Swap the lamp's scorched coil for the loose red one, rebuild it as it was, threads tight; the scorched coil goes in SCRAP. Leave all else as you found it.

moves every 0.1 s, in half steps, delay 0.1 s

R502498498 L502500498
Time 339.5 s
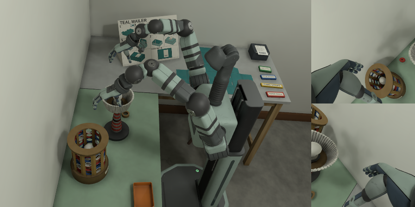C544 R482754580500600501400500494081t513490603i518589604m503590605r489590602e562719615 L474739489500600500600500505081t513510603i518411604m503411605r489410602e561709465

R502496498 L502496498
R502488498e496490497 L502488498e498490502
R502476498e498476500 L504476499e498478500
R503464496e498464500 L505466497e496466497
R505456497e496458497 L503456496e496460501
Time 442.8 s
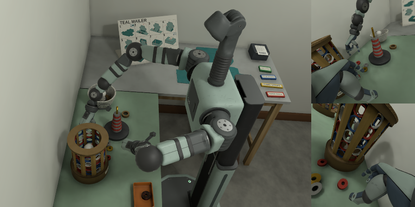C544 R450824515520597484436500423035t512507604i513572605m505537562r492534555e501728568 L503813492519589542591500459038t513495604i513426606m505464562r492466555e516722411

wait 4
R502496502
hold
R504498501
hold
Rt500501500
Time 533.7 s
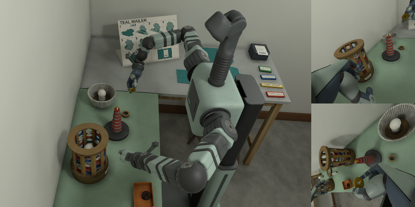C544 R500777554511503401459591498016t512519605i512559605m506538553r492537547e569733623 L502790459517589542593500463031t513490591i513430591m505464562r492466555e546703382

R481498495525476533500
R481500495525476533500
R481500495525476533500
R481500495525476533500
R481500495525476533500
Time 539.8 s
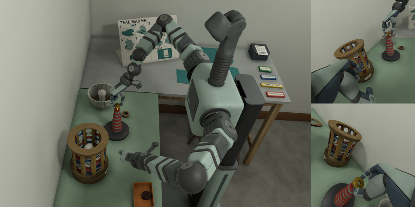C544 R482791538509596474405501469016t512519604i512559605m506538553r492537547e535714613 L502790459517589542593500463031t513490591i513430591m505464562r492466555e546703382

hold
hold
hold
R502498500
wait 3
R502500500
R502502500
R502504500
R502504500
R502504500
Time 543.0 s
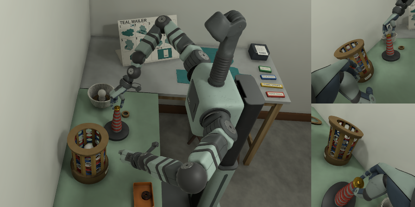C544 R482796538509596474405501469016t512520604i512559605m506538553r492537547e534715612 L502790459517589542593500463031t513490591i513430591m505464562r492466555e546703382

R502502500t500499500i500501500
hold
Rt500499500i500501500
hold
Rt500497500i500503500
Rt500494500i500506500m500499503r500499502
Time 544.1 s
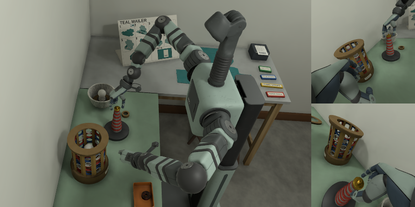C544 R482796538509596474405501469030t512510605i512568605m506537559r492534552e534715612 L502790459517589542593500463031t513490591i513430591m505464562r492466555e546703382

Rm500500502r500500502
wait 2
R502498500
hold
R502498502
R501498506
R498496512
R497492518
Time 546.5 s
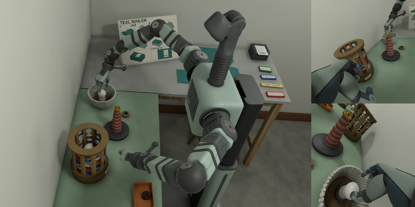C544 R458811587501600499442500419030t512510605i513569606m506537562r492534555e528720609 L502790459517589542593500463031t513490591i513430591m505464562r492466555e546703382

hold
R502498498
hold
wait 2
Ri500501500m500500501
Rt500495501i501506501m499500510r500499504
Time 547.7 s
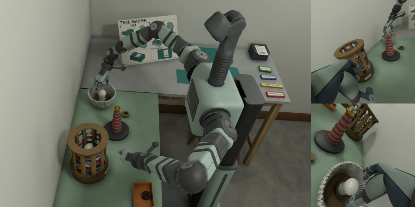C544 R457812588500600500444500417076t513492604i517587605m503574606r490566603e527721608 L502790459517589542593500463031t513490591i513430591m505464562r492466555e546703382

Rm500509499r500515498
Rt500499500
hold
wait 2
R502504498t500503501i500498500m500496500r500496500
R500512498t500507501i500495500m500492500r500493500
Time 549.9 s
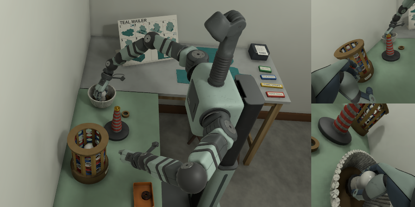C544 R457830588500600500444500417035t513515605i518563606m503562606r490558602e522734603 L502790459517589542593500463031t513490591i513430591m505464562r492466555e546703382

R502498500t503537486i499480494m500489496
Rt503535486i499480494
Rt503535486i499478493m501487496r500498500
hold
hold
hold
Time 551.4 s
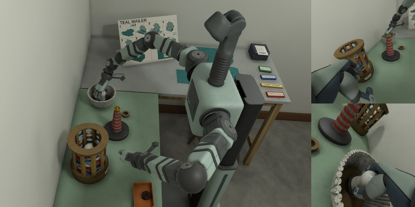C544 R457829588500600500444500417031t513518604i517562605m503562606r490556602e522733603 L502790459517589542593500463031t513490591i513430591m505464562r492466555e546703382

R503456496500490500500e507476507
R501444494500476500500t501526491
R501436492500456500500
R500428490500436500500
R498426486500418498500t501527491
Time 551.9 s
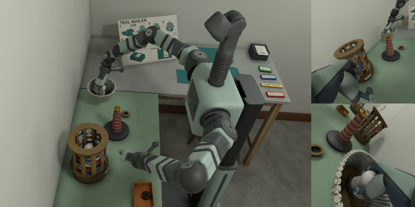C544 R457816587499600500464500407031t513518604i517562605m503562605r490556602e522726604 L502790459517589542593500463031t513490591i513430591m505464562r492466555e546703382

R499422484500404498500
R501422482500398500500
R506422479502400500500
R513424470502404500500
R521426461500410500500
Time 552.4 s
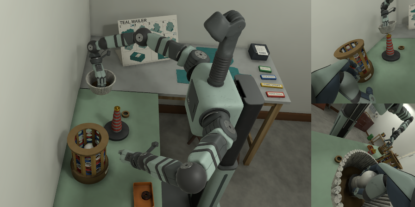C544 R457799584499600500539500408031t513518604i517562605m503562605r490556602e509720588 L502790459517589542593500463031t513490591i513430591m505464562r492466555e546703382

R531430453500420498500
R538432444500428498500
R545432439500432500500
R547434437500434500500
R546438437500436500500
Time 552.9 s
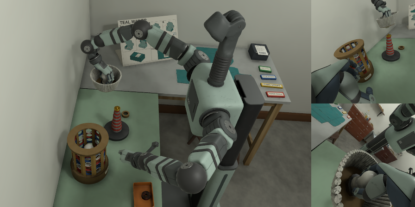C544 R466779570499600500593501464031t513518604i517562605m503562605r490556602e506701572 L502790459517589542593500463031t513490591i513430591m505464562r492466555e546703382

R544446435500440498500
R543460428500444500500e511456402
R540476424500452500500
R536494421500460500500
R532512420500468500500
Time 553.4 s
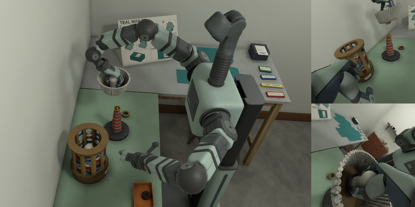C544 R477769551499600500599501513031t513518604i517562605m503562605r490556602e510684547 L502790459517589543593500463031t513490591i513430591m505464562r492466555e546703382

R528524432500476498500
R521530449500484498500
R513532470498490500500
R506532487
R504526499498498500500
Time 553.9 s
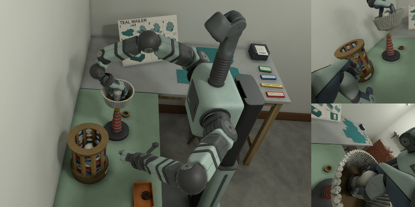C544 R482775538500600500596500529031t513518604i517562605m503562605r490556602e512686529 L502790459517589543593500463031t513490591i513430591m505464562r492466555e546703382

R504518503
R502508502
hold
hold
hold
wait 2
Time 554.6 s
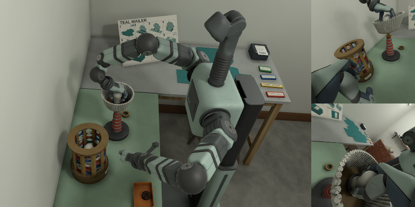C544 R482780537500600500595500530031t513518604i517562605m503562605r490556602e511689528 L502790459517589543593500463031t513490591i513430591m505464562r492466555e546703382

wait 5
R504500503
R505500505
hold
hold
hold
R503502505
R503506505
R503508505
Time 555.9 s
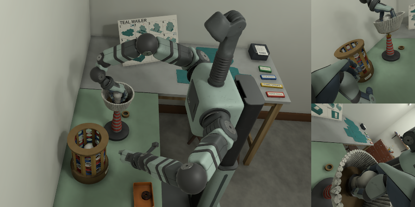C544 R482780538500600500595500530031t513518604i517562605m503562605r490556602e511689527 L502790459517589543593500463031t513490591i513430591m505464562r492466555e546703382

R504508503
R504508503
hold
hold
R504500503
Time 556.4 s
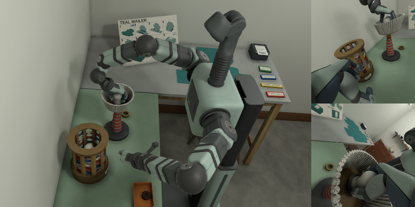C544 R482782538500600500595500530031t513518604i517561605m503561605r490556602e510690527 L502790459517589543593500463031t513490591i513430591m505464562r492466555e546703382

hold
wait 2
R504500503502514502500
R504500503502530502500
R504500503500552502500
R503500505498572500500
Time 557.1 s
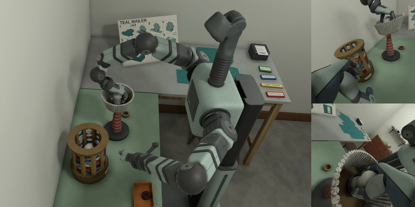C544 R482782538499600501599500516031t513518604i517561605m503561605r490556602e510689530 L502790459517589543593500463031t513490591i513430591m505464562r492466555e546703382

R503500505498592500500
R504502503500606500500
R504500503500612500500t502528490m501488496
R504500501500612502500e529478600
R504502501500612502500
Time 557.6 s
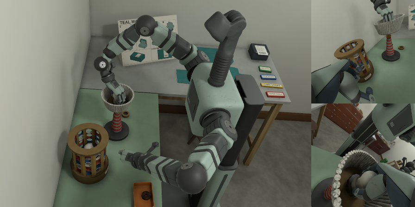C544 R483782538500600501574500433031t511518604i517561605m503562605r490556602e510685557 L502790459517589543593500463031t513490591i513430591m505464562r492466555e546703382

R502500500498612500500
R502500500498612500500t504529490m501487496
R500500500500612500500
R500500500500612500500
R500502500500612500500
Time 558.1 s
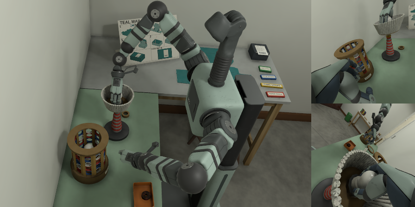C544 R483782537501600501482501402031t512518604i517561605m503562605r490556602e521678576 L502790459517589543593500463031t513490591i513430591m505464562r492466555e546703382

R500502500500612500500
R500500502500612500500
R500500502500600500500e496476440
R500502502500588500500e490480429
R500500502500582500500
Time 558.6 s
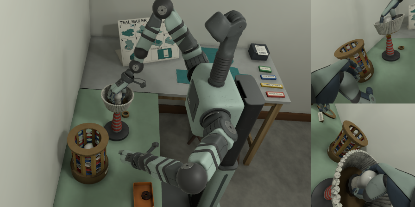C544 R483782537501600500409501459031t512518604i517562605m503562605r490556602e526670571 L502790459517589543593500463031t513490591i513430591m505464562r492466555e546703382

R500500502500578500500
R500500502500578500500
R500500502498582498500e501506378
R500500502498592498500e499518402
R499500504498600500500
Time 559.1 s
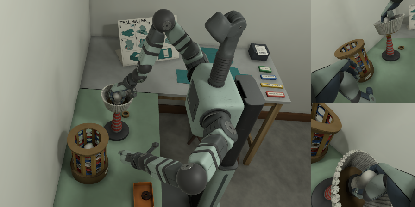C544 R483782537501600500405502530031t513518604i517561605m503561605r490556602e526667540 L502790459517589543593500463031t513490591i513430591m505464562r492466555e546703382

R501500504500608500500e490530439
R501500504500612500500e472536475
R501500504500614500500
R501500506498614500500
R503500505498612500500
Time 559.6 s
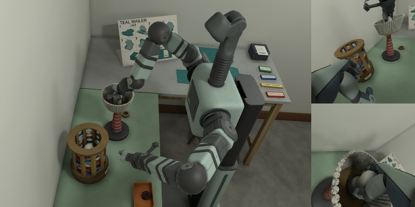C544 R482782538500600499472500596031t513518604i517561605m503561605r490556602e522674528 L502790459517589543593500463031t513490591i513430591m505464562r492466555e546703382

R503500505500612498500
R503500505500612498500
R503500505498612500500
R503498505498612500500
R503498505498608500500
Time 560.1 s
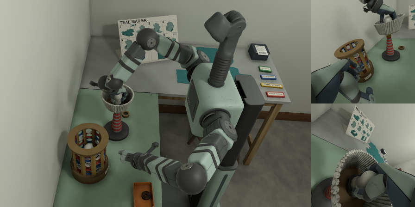C544 R482782538499600500568501573031t513518604i517561605m503561605r490556602e511686533 L502790459517589543593500463031t513490591i513430591m505464562r492466555e546703382

R503498505498598500500
R503496505498582500500
R504496503500560500500
R504496503500538500500
R504496503500518500500t503528491
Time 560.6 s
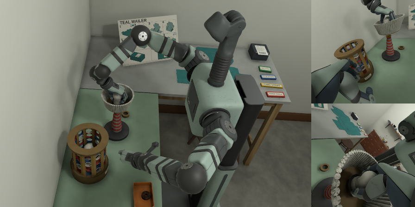C544 R482782538500600501600500508031t512518604i517561605m503562605r490556602e505694551 L502790459517589543593500463031t513490591i513430591m505464562r492466555e546703382

hold
hold
R502496502500496502500t502520494i500488497m501491497
R502496500500492502500t500506499i500496499m500497499
R502494500500484502500t500499500i500501500m500501500
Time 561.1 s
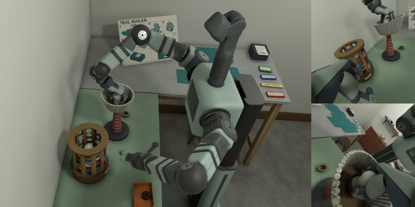C544 R482782538500600500600500504031t512518604i518562605m503562605r490556602e504695553 L502790459517589543593500463031t513490591i513430591m505464562r492466555e546703382

R502492500500472500500r500501500
R502492500500450500500t500499500r500502500
R502496498500428502500i500501500m500501500
R502498500500408502500t500497500i500503500m500503500r500504500
R502500500502396500500t500492500i500507500m501507500r500509500
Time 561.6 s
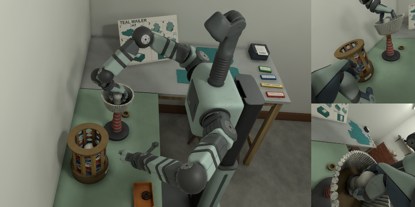C544 R482781538499600500589501546036t512516604i517565605m502564606r490558602e507691542 L502790459517589543593500463031t513490591i513430591m505464562r492466555e546703382

R504500501502390500500t500491500i500510500m501508500r500512500e540460432
R504500501500388502500i500507500r500511500
R504498503500388502500i500502500m500502500
R504498503500390500500i500499500
R502500500500390500500i500498500
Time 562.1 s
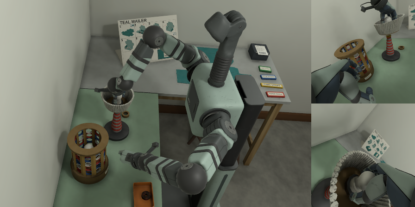C544 R482781538499600500518501598053t512507605i517574605m503572606r490571602e517679528 L502790459517589543593500463031t513490591i513430591m505464562r492466555e546703382

R502500500500390502500
R502500500500390502500
R502498502500390502500
R502498502500394502500
R502500502498398502500
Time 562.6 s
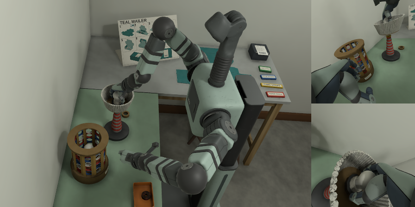C544 R482781538501600500427501568053t512506604i517572605m503572606r490572602e526670530 L502790459517589543593500463031t513490591i513430591m505464562r492466555e546703382

R502500502500406502500
R501498504500416502500
R502498502500420502500
R504500503500422502500e508526650
R502500502502420502500
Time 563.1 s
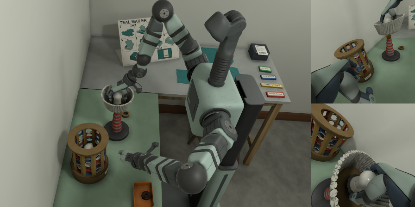C544 R483781537501600499401501486053t512506604i517572605m503572606r490572602e525668560 L502790459517589543593500463031t513490591i513430591m505464562r492466555e546703382

R502500502502416500500e516532594
R502498502502404500500
R502498500500392502500
R502500502500388502500
R502500502502388502500
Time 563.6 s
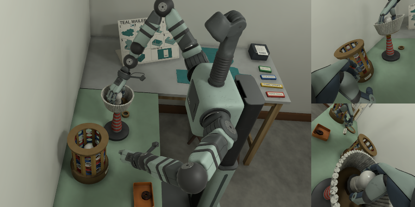C544 R483781538501600500445501416053t512506604i517572605m503572606r490572602e528676584 L502790459517589542593500463031t513490591i513430591m505464562r492466555e546703382

R504500503502388502500
R504498501500386500500
R504498501500388500500
R504498501502390500500t501502500i500498500m500498500r500498500
R504500501502390500500t501505500i500495500m500495500r500495500
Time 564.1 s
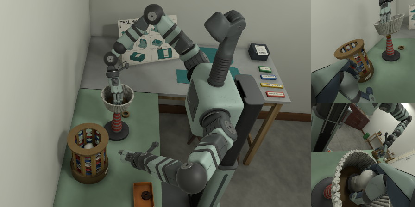C544 R482781538500600501542501409053t512506604i517572605m503572606r490572602e518682576 L502790459517589542593500463031t513490591i513430591m505464562r492466555e546703382

R502500498502388500500
R502500498502388500500t500505500m500498499
R502502500500390500500t501515498i500492499m500496499r500495500
R502504500500400500500t500502500i500497500m500496500r500497500
R502504500500414500500t500502500i500495500m500495500r500495500
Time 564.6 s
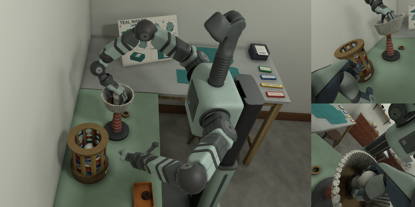C544 R482782538499600500599501487035t513517604i517564605m503566605r490565602e509686548 L502790459517589542593500463031t513490591i513430591m505464562r492466555e546703382

R502502500502436500500t499497500i500501500m500495500r500495500
R502500500502456500500t499499500m500495500r500495500
R502500502500478500500t500508499i500495499m500498499
Rt501522495i500487498m500495498
hold
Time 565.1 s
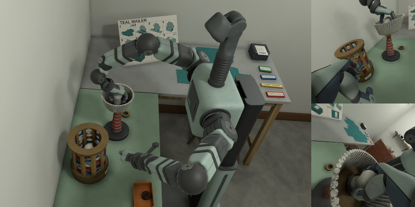C544 R482783537500600500595500530033t513517604i517563605m503562605r490559602e511688528 L502790459517589543593500463031t513490591i513430591m505464562r492466555e546703382

R501500504500500500500t502523493i500486497m501493498
Rt503525492i499484496m501492498
Rt504528490i499482495m501490497
Rt504531488i499480495m501489497
Rt504532487i499480494
R503500505500504500500t505535485i499477493m501486496r500497500
R503500505500516500500
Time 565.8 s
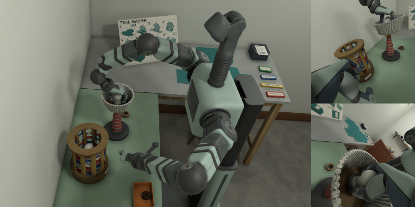C544 R482783537500600500595500531031t512519604i518563605m503562605r490559602e511689528 L502790459517589543593500463031t513490591i513430591m505464562r492466555e546703382

R501500504500532502500
R501500504498554502500t504533487i499478494m501487496
R501500504498574502500t504530489i499480495m501488497
R503502505498594500500t504528490i499481495m501489497
R503502505500606500500t504526492i499482496
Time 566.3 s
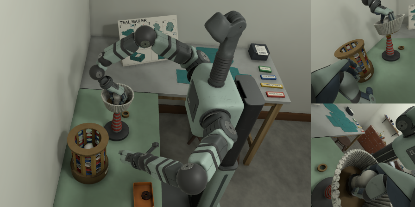C544 R482783538499600500600501493031t512519604i518563605m503562605r490556602e509687543 L502790459517589543593501463031t513490591i513430591m505464562r492466555e546703382

R503502505500612500500t504524493i499483496m501490497e519490623
R503502505498612500500t503522493i499484496
R503502505498614500500t503521494
R503502505500614500500m500491498
R504502503500614500500t503526491i500481495m501489497
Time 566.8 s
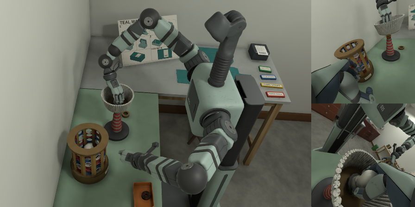C544 R482782538500600501550500413031t513519604i517563605m503562605r490556602e515683572 L502790459517589543593500463031t513490591i513430591m505464562r492466555e546703382

R504502503500612500500t503528490i500480495
R504502503500612500500t503529489m501488496
R504502503500612498500i498480494
R504502501500612498500
R504502501500610500500
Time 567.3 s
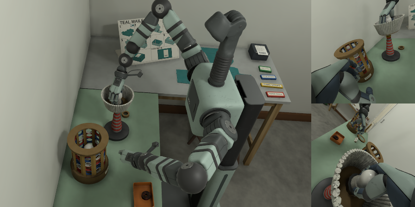C544 R483782538501600500452501412031t513519604i519563605m503562605r490556602e527678585 L502790459517589542593500463031t513490591i513430591m505464562r492466555e546703382

R504502501500598500500e490476452
R502502500500588500500t503528490i499480495m501489497
R502502502500580500500t503526491i500481495
R502502500502578500500
R502500500502578498500t501525492i499482496m501490498
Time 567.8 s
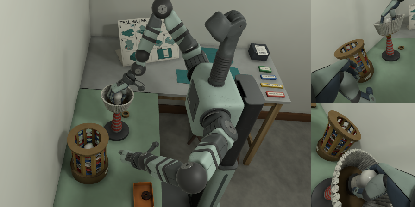C544 R483782538501600499402500480031t514519604i518563605m503562605r490556602e525671569 L502790459517589542593500463031t513490591i513430591m505464562r492466555e546703382

R502500500500582498500t501524493m500491498e492498361
R502502500500590498500t501523493i498483496
R502502500500596500500t501523493i499484496e497520402
R502500502500604500500t501522493i499485496m501492497
R500500502498610500500
